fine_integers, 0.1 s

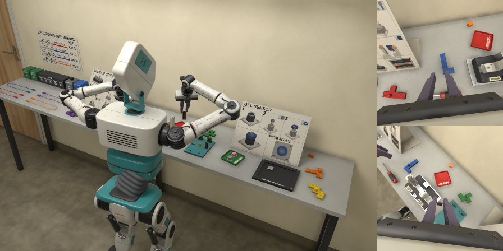R 449 -118 243, 36 24 -90, 55 -84 0, 21. L 460 259 148, 43 -6 -90, -12 -99 0, 30. Base. Camera -1180 -765 1178, 80 30 -51, 36 -93 2
44857,-11752,24288,-28239,-8470,-6395,2084,45961,25910,14801,30243,-1872,6973,3048,0,0,0

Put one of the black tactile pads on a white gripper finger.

44695,-7571,27988,-25856,-12861,-5861,0,45964,25913,14798,30238,-1872,6967,3048,0,0,0
